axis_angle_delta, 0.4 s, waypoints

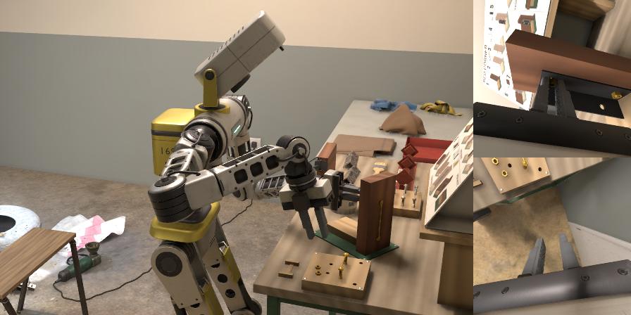R 385 -361 1053, 30 -1 -95, 93 -23 30, 24. L 486 43 985, 96 -28 0, 0 -1 -100, 12. Base. Camera 478 -1584 1667, -21 92 -33, 97 22 0

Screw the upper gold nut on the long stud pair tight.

right position: 0.0 0.0 0.0
left position: 0.0 0.1 -0.2; rotation: 0.76 -0.65 0.00 29.5; gripper: 0.8
base: 0.0 0.0 0.0
